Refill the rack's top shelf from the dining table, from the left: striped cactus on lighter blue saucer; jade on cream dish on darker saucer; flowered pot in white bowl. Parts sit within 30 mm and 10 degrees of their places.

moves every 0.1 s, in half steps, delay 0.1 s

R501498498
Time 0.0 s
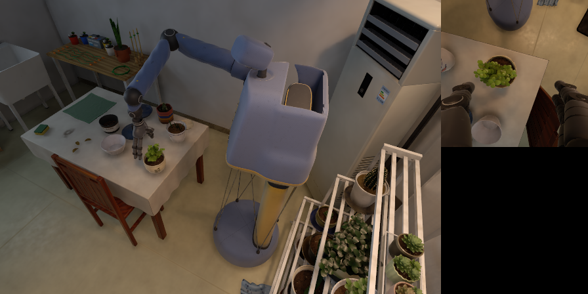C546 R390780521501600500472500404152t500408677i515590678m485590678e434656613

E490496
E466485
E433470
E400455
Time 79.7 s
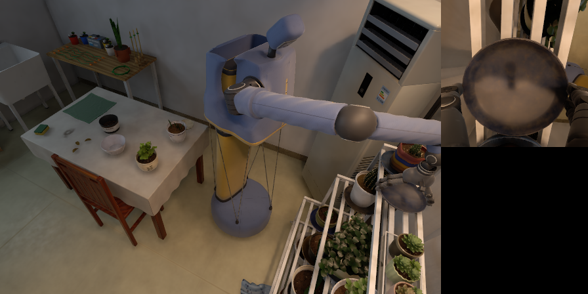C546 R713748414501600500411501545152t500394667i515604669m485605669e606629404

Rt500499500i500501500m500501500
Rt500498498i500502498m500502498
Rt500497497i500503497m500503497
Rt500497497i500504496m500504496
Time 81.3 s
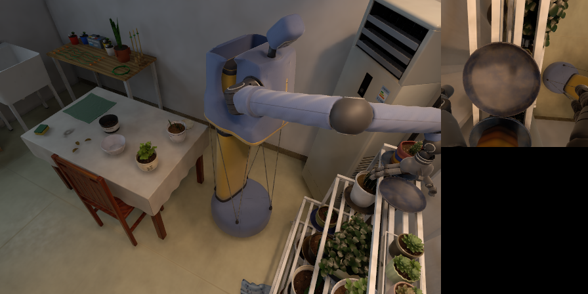C546 R704735419500600500410501545152t500382657i515618660m485618660e599621403

R406484551e435480472
R415484549
R424488545
R442488535
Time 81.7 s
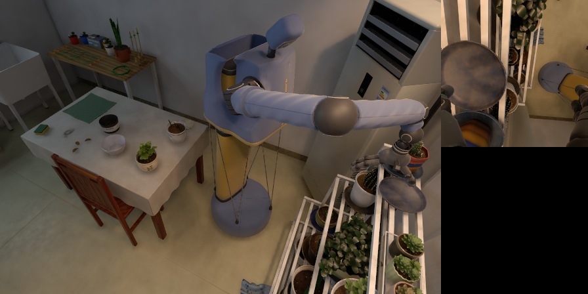C546 R685731428501600499411501545152t500382657i515618660m485618660e584616397

R457492525
R476496516
hold
hold
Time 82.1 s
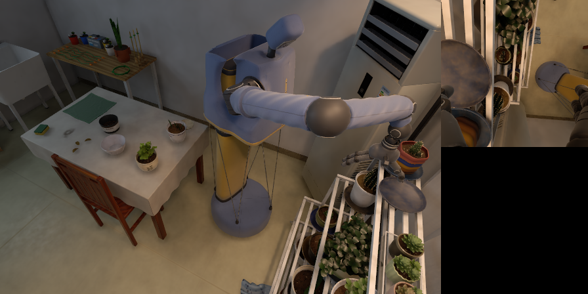C546 R677730432500600500410500545152t500382657i515618660m485618660e577614394

R501498503
hold
hold
B499500496
B497501491
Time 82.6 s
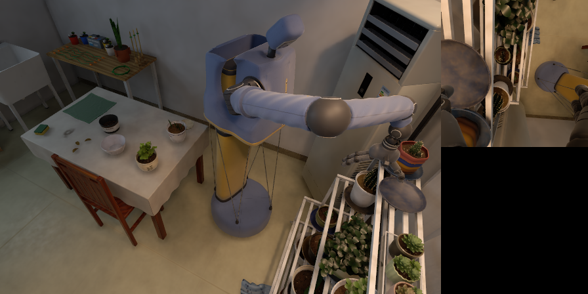C546 R677730432500600500410500545152t500382657i515618660m485618660e577614394

B495501486
B494501481
B493501475
B491502469
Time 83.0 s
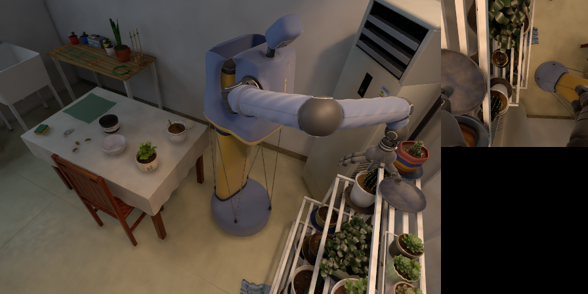C546 R671730429500600500412500548152t500382657i515618660m485618660e570614395

B489503465
B487503460
B486503455
B485503451
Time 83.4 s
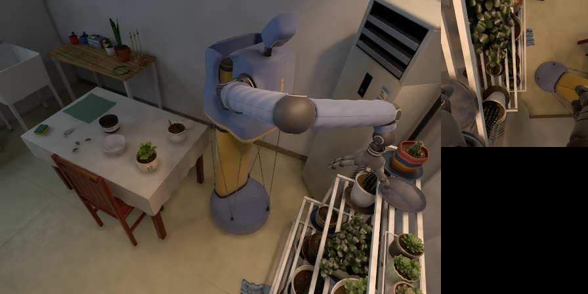C546 R654730422500600500418500557152t500382657i515618660m485618660e550614399

B483504446
B482504442
B481505438
B480505435
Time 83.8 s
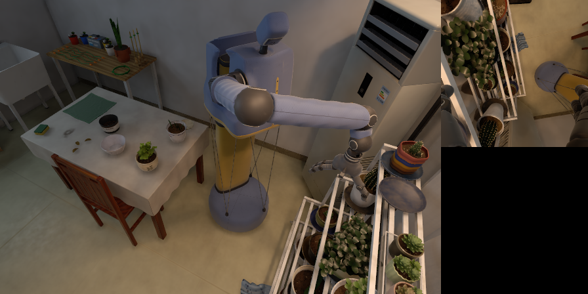C546 R628730414500600500428500569152t500382657i515618660m485618660e521614408

B479505431
B478505428
B476506425
B476506422
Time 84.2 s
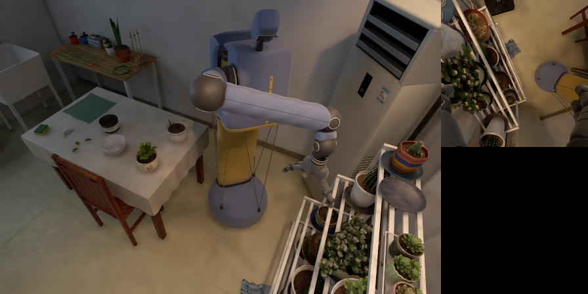C546 R593730411500600500444500583152t500382657i515618660m485618660e487614427

B475506419
B475507418
B474507416
B474507415
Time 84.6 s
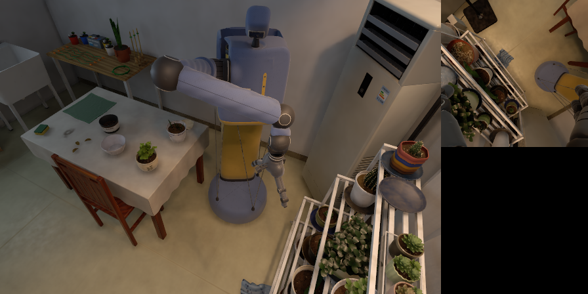C546 R551730417500600500465500594152t500382657i515618660m485618660e453614457

B474507414
B473507413
B473507413
B473507413
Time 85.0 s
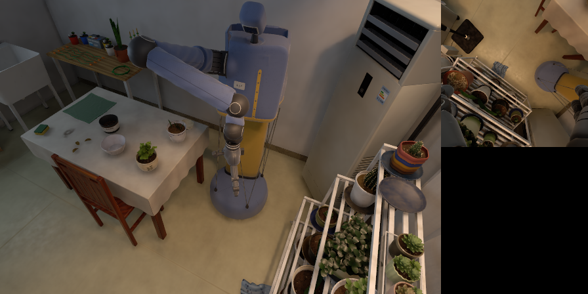C546 R510730433500600500490500600152t500382657i515618660m485618660e425615497

B473507413
B474507414
B474507415
B474507416
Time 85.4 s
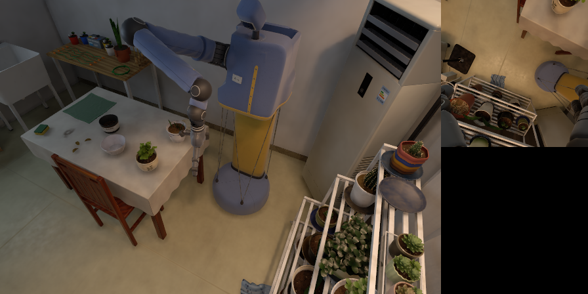C546 R474730460500600500516500599152t500382657i515618660m485618660e409615544

B475506418
B476506420
B476506423
B476506425
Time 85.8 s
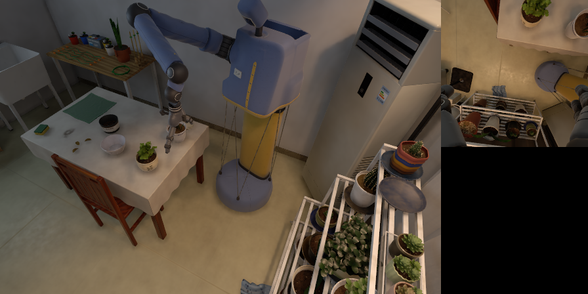C546 R447730493500600500540500592152t500382657i515618660m485618660e404615591

B478506428
B479506431
B480505434
B481504438
